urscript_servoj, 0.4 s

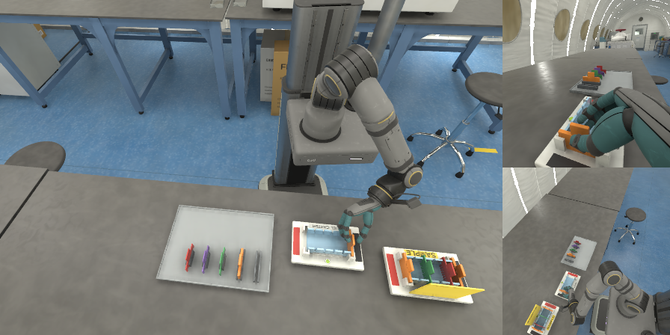R joints 19 39 49 125 80 -86 26, 481 9 918, 74 -17 -65, -14 -98 10, 17, tips 12 25 105, 18 54 106, 3 54 106. Torso joints 541. Camera 723 -250 1576, -59 -1 -81, 2 100 -2
servoj([0.3346, 0.6868, 0.8563, 2.1863, 1.3934, -1.5006, 0.4552])
rq_move(202)
set_thumb([0.012, 0.025, 0.105])
set_index([0.018, 0.054, 0.106])
set_middle([0.003, 0.054, 0.106])
set_torso([0.541])

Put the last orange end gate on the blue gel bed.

servoj([0.5258, 0.4487, 0.9378, 2.2929, 1.4584, -1.3443, 0.3546])
set_thumb([0.012, 0.024, 0.105])
set_middle([0.003, 0.054, 0.105])
